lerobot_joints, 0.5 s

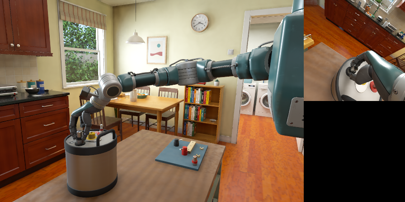R joints 81 18 -92 71 56 -54 62, 694 44 1041, -1 15 -99, 100 9 0, 18, tips 16 30 124, 24 64 126, 6 64 125, -10 42 56, -22 41 51. Torso joints 828. Base. Camera 147 521 1310, 46 -87 -19, -88 -47 2
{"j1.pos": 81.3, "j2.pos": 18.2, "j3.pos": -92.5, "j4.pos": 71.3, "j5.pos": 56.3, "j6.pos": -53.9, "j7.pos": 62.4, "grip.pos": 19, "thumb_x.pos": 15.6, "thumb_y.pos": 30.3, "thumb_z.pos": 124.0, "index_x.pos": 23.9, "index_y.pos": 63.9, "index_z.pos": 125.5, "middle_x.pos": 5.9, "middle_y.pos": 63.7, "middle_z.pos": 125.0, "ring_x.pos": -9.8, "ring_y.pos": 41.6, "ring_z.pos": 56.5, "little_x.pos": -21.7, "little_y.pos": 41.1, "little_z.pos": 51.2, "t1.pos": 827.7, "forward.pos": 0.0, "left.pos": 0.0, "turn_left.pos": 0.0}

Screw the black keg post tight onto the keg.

{"j1.pos": 81.1, "j2.pos": 2.4, "j3.pos": -92.1, "j4.pos": 58.7, "j5.pos": 45.9, "j6.pos": -87.2, "j7.pos": 111.2, "grip.pos": 4, "thumb_x.pos": 15.8, "thumb_y.pos": 41.7, "thumb_z.pos": 120.4, "index_x.pos": 23.2, "index_y.pos": 55.9, "index_z.pos": 123.4, "middle_x.pos": 6.4, "middle_y.pos": 57.2, "middle_z.pos": 122.5, "ring_x.pos": -9.8, "ring_y.pos": 43.6, "ring_z.pos": 55.5, "little_x.pos": -21.4, "little_y.pos": 41.2, "little_z.pos": 50.7, "t1.pos": 825.8, "forward.pos": -0.1, "left.pos": -0.1, "turn_left.pos": 0.0}
